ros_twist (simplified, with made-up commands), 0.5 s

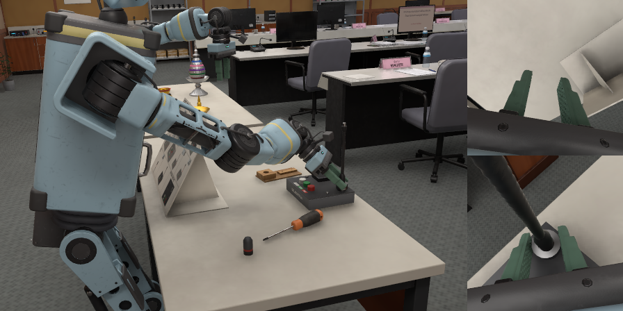R 659 -84 64, 61 -42 -67, -57 -82 0, 33. L 423 402 331, 1 0 -100, -76 -65 -1, 34. Base. Camera 28 -1245 608, 23 92 -33, 96 -26 -4

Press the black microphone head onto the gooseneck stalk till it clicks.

right_twist: {linear: {x: -0.002, y: 0.002, z: 0.002}, angular: {x: 0.00, y: 0.00, z: -0.01}}
right_gripper: {position: 0.052}
left_twist: {linear: {x: 0.000, y: 0.000, z: 0.000}, angular: {x: 0.00, y: 0.00, z: 0.00}}
left_gripper: {position: 0.034}
cmd_vel: {linear: {x: 0.000, y: 0.000}, angular: {z: 0.000}}
